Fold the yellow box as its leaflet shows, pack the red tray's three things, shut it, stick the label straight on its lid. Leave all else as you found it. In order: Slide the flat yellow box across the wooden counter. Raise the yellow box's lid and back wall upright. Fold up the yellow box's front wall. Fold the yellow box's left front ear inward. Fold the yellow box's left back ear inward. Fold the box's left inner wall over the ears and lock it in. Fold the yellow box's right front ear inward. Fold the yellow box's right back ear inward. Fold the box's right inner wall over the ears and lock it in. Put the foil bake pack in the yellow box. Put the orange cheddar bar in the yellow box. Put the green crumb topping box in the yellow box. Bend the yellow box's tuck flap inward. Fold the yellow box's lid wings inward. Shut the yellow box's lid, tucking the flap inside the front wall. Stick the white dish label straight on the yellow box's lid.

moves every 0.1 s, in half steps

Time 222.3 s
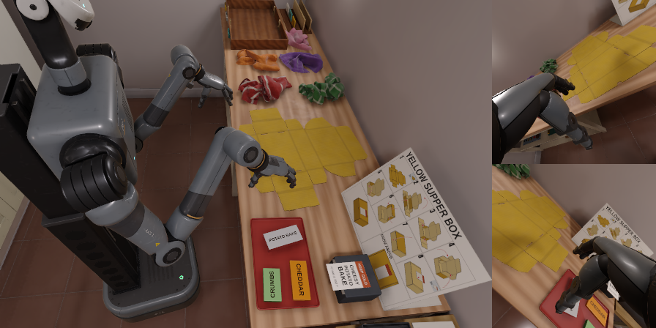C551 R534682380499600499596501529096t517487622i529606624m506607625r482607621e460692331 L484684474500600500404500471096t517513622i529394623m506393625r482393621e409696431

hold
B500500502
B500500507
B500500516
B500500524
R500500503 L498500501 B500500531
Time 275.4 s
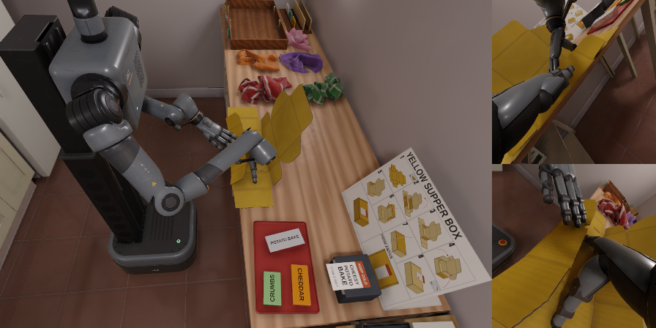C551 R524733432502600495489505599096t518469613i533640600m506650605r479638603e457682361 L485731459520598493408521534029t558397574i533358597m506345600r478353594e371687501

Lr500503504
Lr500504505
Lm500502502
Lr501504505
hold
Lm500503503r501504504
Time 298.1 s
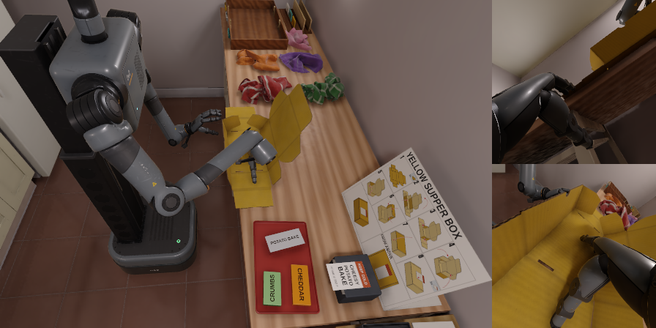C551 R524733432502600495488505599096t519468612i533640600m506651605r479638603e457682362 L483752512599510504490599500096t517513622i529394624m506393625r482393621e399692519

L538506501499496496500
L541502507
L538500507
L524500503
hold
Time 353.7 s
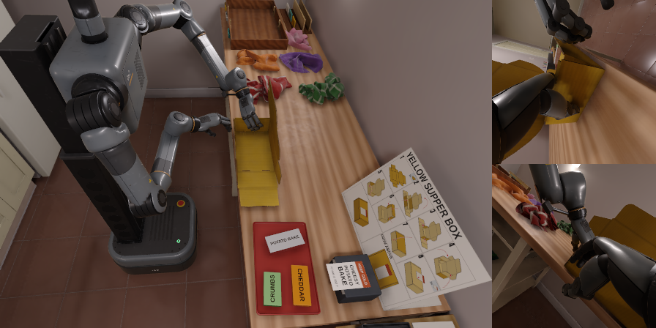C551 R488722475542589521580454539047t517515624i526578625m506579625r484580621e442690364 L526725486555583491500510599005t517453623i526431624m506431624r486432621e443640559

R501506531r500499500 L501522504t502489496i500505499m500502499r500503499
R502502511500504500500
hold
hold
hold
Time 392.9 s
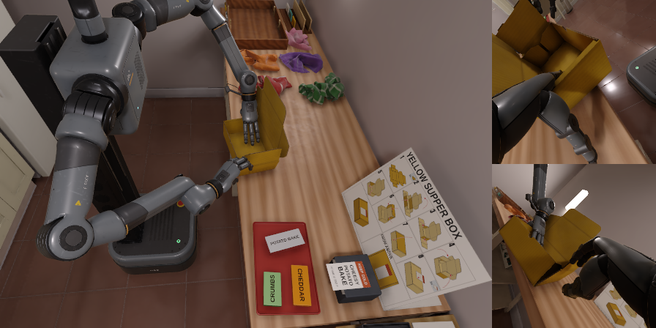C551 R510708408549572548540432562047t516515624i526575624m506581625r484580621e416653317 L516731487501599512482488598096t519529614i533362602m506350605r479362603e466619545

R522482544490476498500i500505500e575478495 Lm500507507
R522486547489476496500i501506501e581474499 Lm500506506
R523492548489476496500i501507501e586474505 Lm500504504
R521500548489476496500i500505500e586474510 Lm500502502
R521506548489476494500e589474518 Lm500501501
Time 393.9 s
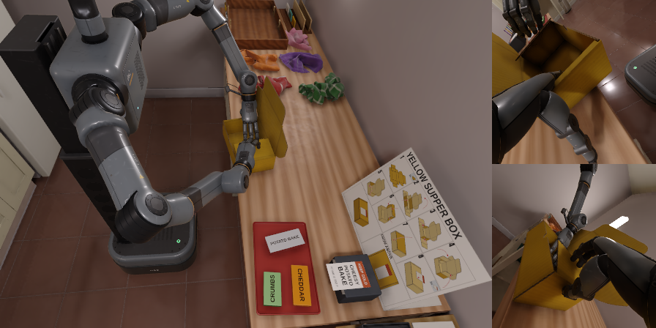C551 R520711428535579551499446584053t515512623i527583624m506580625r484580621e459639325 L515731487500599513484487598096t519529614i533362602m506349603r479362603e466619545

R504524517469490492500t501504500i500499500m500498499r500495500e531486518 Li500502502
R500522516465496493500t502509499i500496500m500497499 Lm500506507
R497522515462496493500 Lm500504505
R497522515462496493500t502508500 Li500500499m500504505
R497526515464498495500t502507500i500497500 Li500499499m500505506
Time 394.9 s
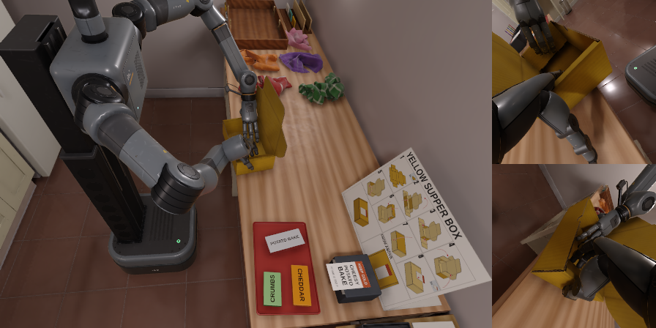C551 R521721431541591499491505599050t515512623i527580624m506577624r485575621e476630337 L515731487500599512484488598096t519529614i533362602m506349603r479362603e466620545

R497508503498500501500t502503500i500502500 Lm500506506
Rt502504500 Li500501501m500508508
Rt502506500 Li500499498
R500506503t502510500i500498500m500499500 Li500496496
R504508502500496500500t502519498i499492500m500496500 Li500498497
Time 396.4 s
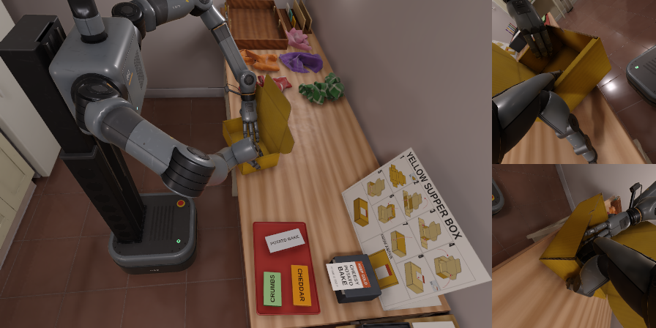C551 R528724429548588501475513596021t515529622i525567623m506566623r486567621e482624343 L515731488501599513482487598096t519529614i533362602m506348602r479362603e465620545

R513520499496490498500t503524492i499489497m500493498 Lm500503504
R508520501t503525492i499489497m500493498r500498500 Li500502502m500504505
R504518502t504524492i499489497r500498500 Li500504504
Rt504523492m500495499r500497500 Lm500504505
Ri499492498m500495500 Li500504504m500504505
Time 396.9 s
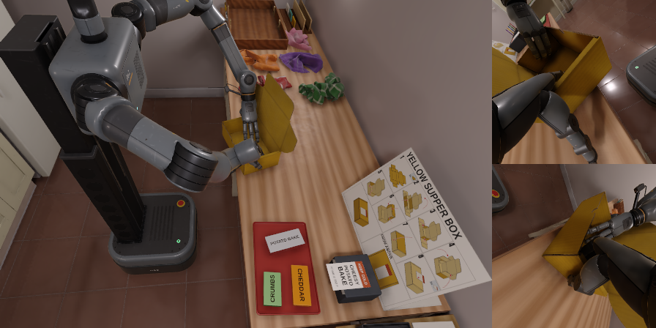C551 R529724428549587501472514595009t516535621i525561622m506561622r486563621e484622345 L515731487501599513482488598096t519529614i532364604m506350604r479362603e466619545

R500514506503500503500r500498500 Li500503503m500504505
R500514506508500503500m500495499 Li500501502m500505506
R501514504513500502500 Li500499499m500505506
R501512502514498504500 Li500497497m500505505
R501510502517498504500r500495498 Li500496496m500499498
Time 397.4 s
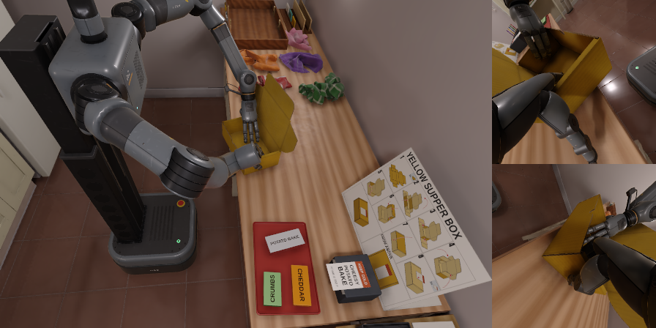C551 R530724428548587509472506596006t515537621i525559622m506560623r486562621e482624343 L515730487501599512482488598096t519529614i532364605m506351607r479362603e465620545

R501510504517500504500t505523492i499491497m500493498 Lm500496495
R501508507517500504500m500492497 Li500496496
R501506507517500504500 Lm500496495
R501504507518500503500 Li500500499m500496495
R502504506518500503500 Lm500496495
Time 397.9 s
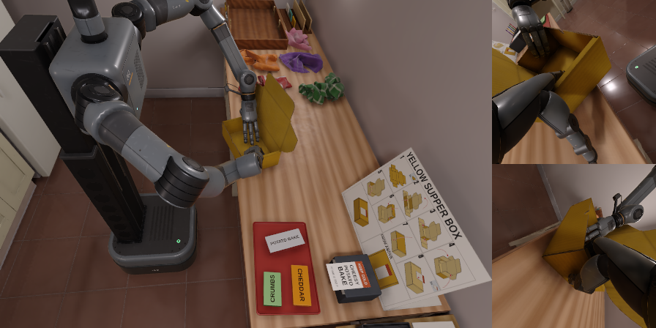C551 R530724428547586521472492596004t515538621i524557622m506560624r486563622e479628339 L515731488501599513482487598096t519529614i533361601m506349604r479362603e465619545

R502502506518500503500 Li500502502m500496495
R502502506518500503500 Lm500496495
R501500507518500503500r501493497 Li500502503m500496495
R501500507t506520492m500491496 Li500503503m500496495
Li499504504m500496495
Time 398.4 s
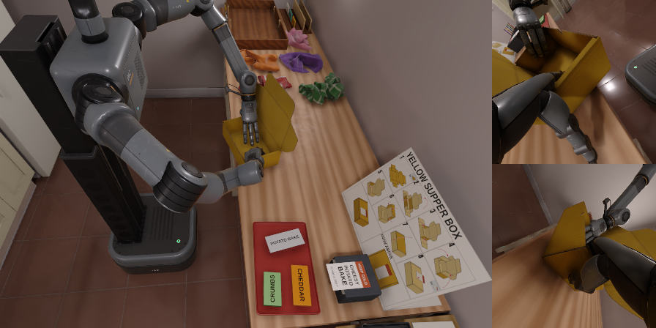C551 R530724428545584530472481594004t515539621i525557622m506561624r486565622e477630338 L515731488500599513483487598096t519529614i533361602m506343597r479362603e466619545

R501500507504502499500 Li500502502m500500499
Lm500503503r500500501
Li500501500m500506508
R501502507504500499500t506517494i500495499 Li500499499m500507509
R501506507503494495500t505512496i500498499m500492496 Lm500507508r500499499
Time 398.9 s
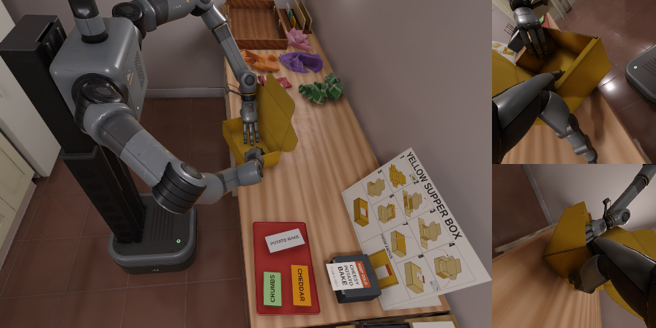C551 R530724428546583531471481594004t515539621i525558623m506561624r486565622e477631338 L515731487500599513483487598096t519529614i533361601m506346601r479362605e466619545

R502514509502490487500t505509498i500499500m500493497r501493497 Li500501500r500496495
R504518507501492489500t505507499i500501500 Li500501500m500506507r500496495
R501520504502496496500t504505499m500494497r500495498 Lm500508508r500496495
R503524503502498499500i500501501m500495498r500497499 Li500501502m500509509r500502501
R501524502t503505499i500501500m500497499 Lm500507507r500503503
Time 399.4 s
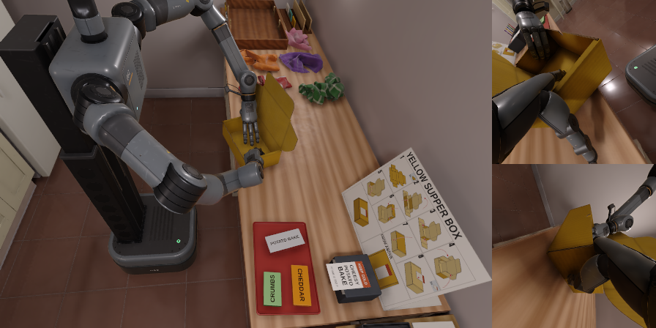C551 R531726429550580534464483592006t516537622i525559623m506559623r486563621e477633339 L515731487500599513483487598096t519529614i533361601m506348603r479360600e466619544

R500522500r500499500 Li500501501m500508507
Rt503505499 Lm500508508r500502502
Li500497497m500509508
Rt502505498m500499500 Li500499499m500511510
R500522500
R500526500 Li500502502
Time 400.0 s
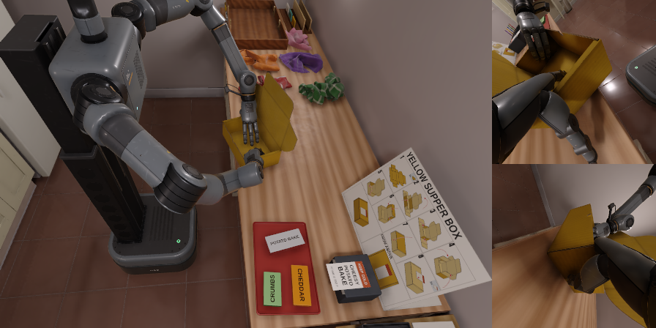C551 R531726429549580534464483592007t515536622i525560623m506560623r486563621e478633339 L515731487501599513483487598096t519529614i533361601m506349603r479362603e466619545

R500532500t502505499m500499500 Lm500510509
Li500501501
Lm500509509
Rt503506499 Lm500508508
Lm500507507
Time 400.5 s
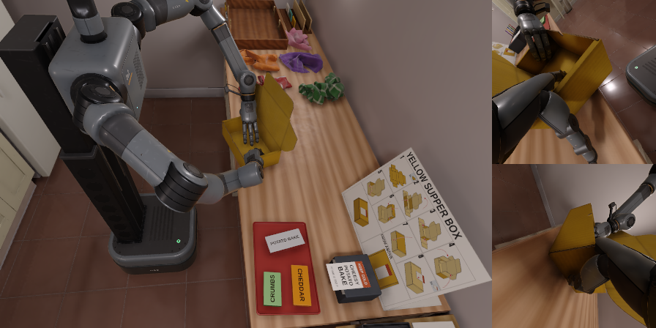C551 R531727429548581533465483592008t515536622i525560623m506560624r486563621e478633340 L515731487501599513483487598096t519530614i533362602m506349604r479362603e466619545

R502528499 Lm500508508
R502530499 Lm500509508
R502534499 Lm500509509
Lm500510509
Lm500510509
hold
Lm500511509
R503532497t502504499 Lm500510509
R503526497t501502500
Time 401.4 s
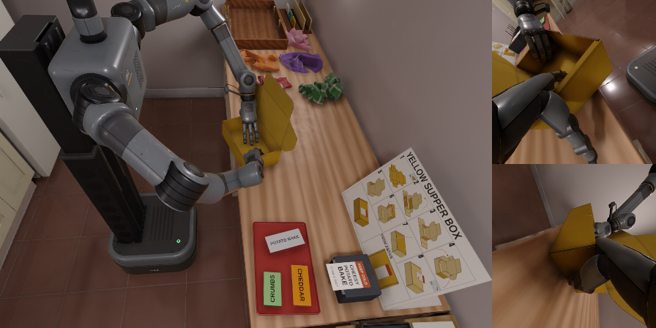C551 R530727430548581533465483592008t515535622i525560623m506560624r486563621e479633340 L515731487501599513483487598096t519530614i533362602m506350604r479362603e466619545

R503522497t500499500m500501500r500501500 Lm500507507
R503516497t500499500i500502500m500502500r500502500 Lm500506507
R503510497t500498500i500503500m500503500r500503500 Lm500506506
R503504497t500497500i500504500m500503500r500503500 Lm500507507
R503500497t501493500i501507501m500507500r499506500 Lm500509508
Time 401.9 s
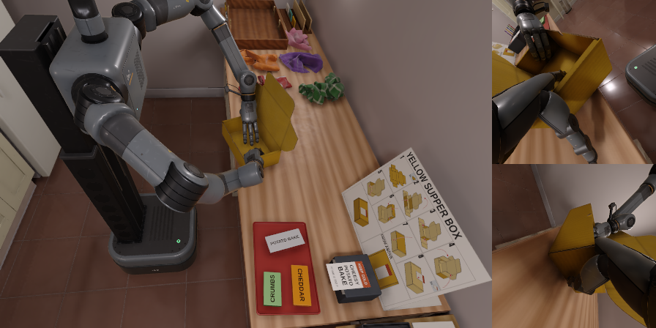C551 R531726429549581533465483592014t514532622i525563623m506563624r486566621e478632339 L515731487501599513484487598096t519530614i533362602m506349603r479362603e466619545

R503500500t501491501i501507502m500508501r499506500 Lm500511510
Rt502492501
Ri500503501
Ri500502500
Rt501504500i500497500m500497500r500497500
Rt501505500i500495500m500495500r500495500
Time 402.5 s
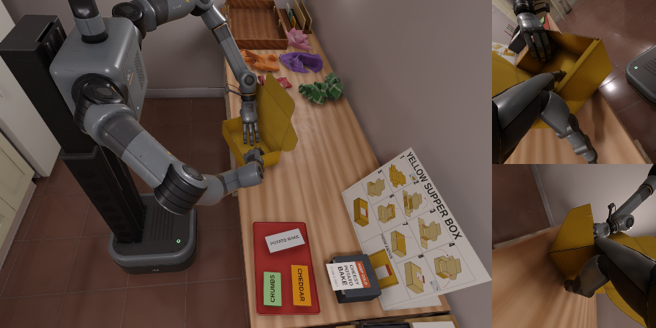C551 R531726429549580534465483592029t516524623i526570625m506570625r485571621e477633339 L515731487501599513484487598096t519530614i533362602m506349604r479362603e466619545

Rm500495500
Rt500503500i500495500m500495500r500495500
Rt500503500i500495500m500495500r500495500
Ri500495500m500495500r500495500
Rt500503500i499495500m500495500r500495500
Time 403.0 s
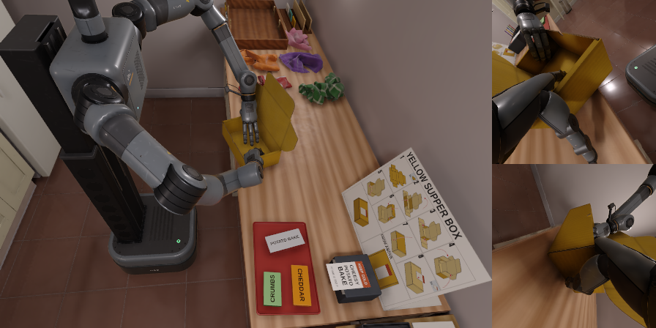C551 R531726429549580534465483592015t517530623i525561625m506562625r486563621e477633339 L515731487501599513484487598096t519530614i533362602m506350604r479362603e466619545

Rt500503500i499494500m500495500r500499500
Rt500503500i499494500m500494500
Rt500504500i499494499m500500499
Rt500504500i499494499m500501499
Rt500501500i500498499m500497499r500499500
Rt500504498i500496498m500494499
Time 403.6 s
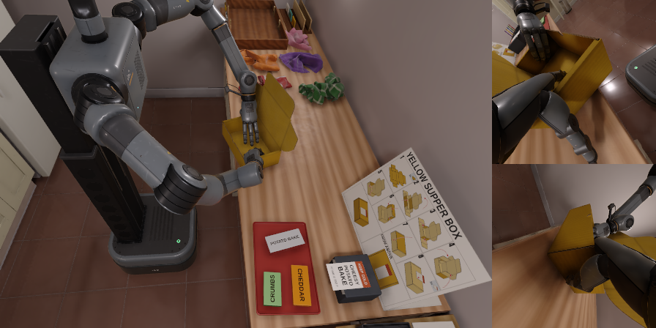C551 R530726429549580534464483592007t517534624i524555625m506559625r486563621e477633339 L515731487501599513484487598096t519530614i533362602m506350604r479362603e466619545

Rt501507498i500494498r500498499
Rt501507498m500496499
hold
hold
Rt501508497m500496498 L489470499t498483508i499512511m500537520r502523515
Rt502513495i499491496m500494497 L482426494i497528520m500548522r502524515
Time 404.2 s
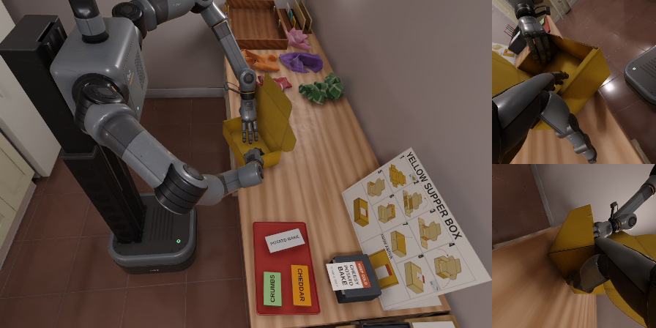C551 R531726429549580534464483592006t517534623i524554625m506557625r486561621e477633339 L514726487500599514484486598096t518523618i532367607m506370618r480373611e466617545

Rt502514495 L482402489i497526518m500548513
Rt502515496 L480402489503500503500i498517510m500517503r501514506e471432512
R495502497502504499500 L479422494497496503500i499510505m500499500
R492502497502508499500 L483446502490490501500
R492502497500510500500 L485476507482486500500m500495499
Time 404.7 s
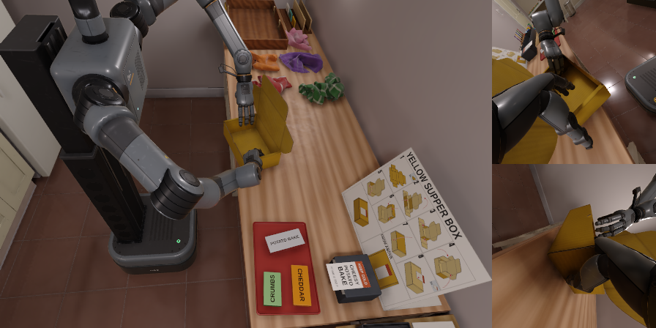C551 R530726428551580532468483593005t517534623i524554624m506557625r486561620e475635337 L509706485499599510480490597096t517513622i529393623m506395625r482392621e457602549

R492502497500510500500 L486498512476480500500
R493502495502510499500 L485512516474476501500
R493502495502510499500 L486514517473476500500m500499500
R492502494502510499500 L486514517473476500500
R492502494502510499500 L488514516473476500500
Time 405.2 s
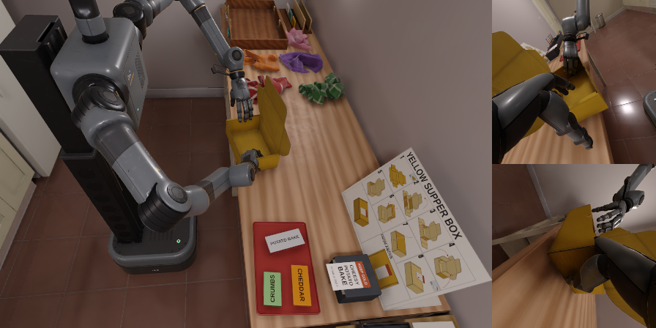C551 R528726427553580528476483596005t517534623i524554624m506557625r486561620e468641332 L505708488499599485458513590096t517512622i529394623m506393625r482393621e443612560

R492502494500510500500 L486516515473476500500
R493502495500510500500 L485516516473476500500
R493502495502512499500 L486514517473476500500
R492502494502512499500 L486508520476474497500
R491502492502510499500 L487490530483472499500
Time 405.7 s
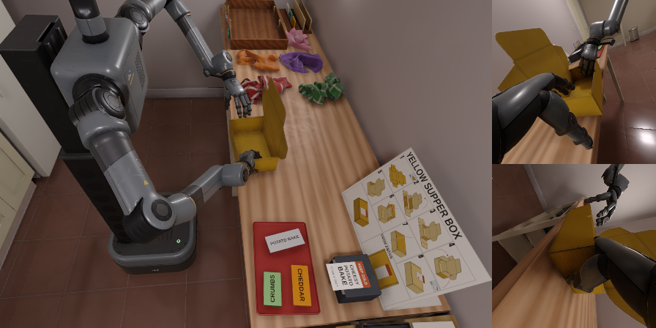C551 R526726426556580522486483597005t516534623i524554624m506557625r486561621e459650328 L502710493505593463439533572096t517512622i529394623m506393625r482393621e428622566

R492500494502510499500 L489470542491472502500
R493500495500510500500 L491448553500468503500
R493502495500510500500 L493432562504466505500
R492502494502510499500 L493426565507466505500
R492500494502510499500 L494422566510466505500
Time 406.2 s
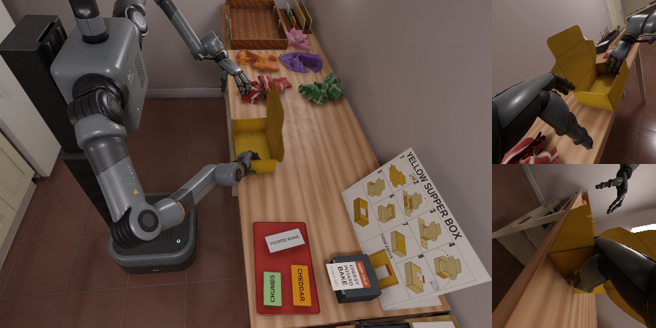C551 R523726424557580517495483598005t516534623i524554624m506557625r486561621e450658327 L500694509513594468419529551096t517512622i529394623m506393625r482393621e411607566

L494422566508466506500
L495422565507464505500
L497424566508464506500
L496428562508468506500
L496458538505482503500
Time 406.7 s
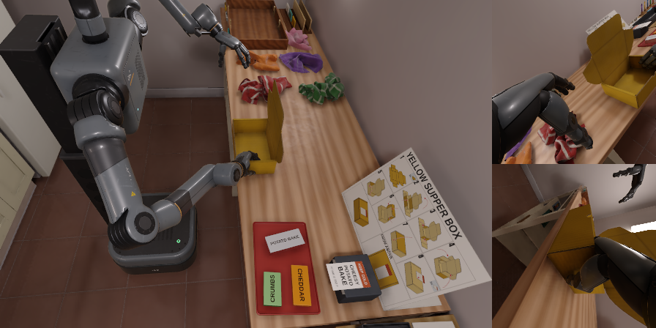C551 R523726424558580516496483598005t516534623i524554624m506557625r486561621e448660327 L499674527516597480405521525096t517512622i529394623m506393625r482393621e396585555

Rt503515495i499492497m500494497 L499486511
hold
L501502502500500500500
hold
hold
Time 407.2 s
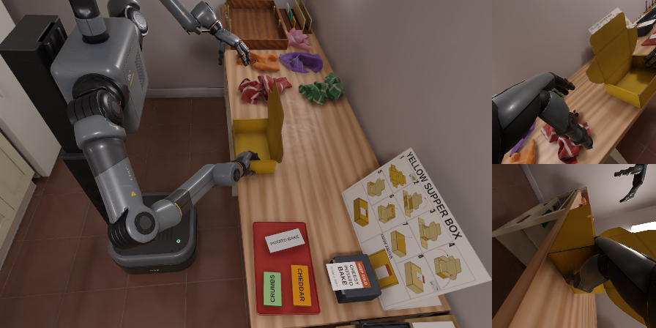C551 R523726424558580516496483598005t517534623i524554625m506557625r486561621e448660327 L499674527516597480405521524096t517512622i529394623m506393625r482393621e395584554

hold
hold
R500502500 B504500500
B517500500
B533500500
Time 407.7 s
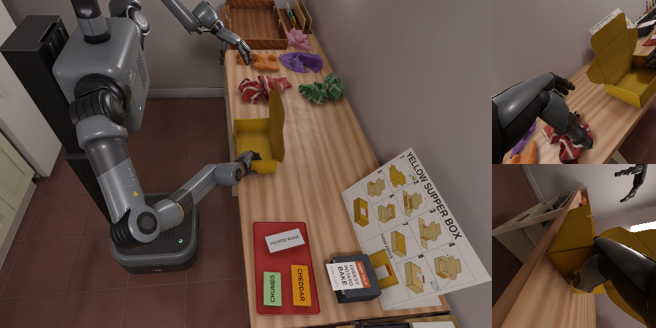C551 R526726424558580516496483598005t517534623i524554625m506557625r486562621e451660328 L502673528517597480405522524096t517512622i529394623m506393625r482393621e398584554

B543500500
B544500500
B536500500
B522500500
hold
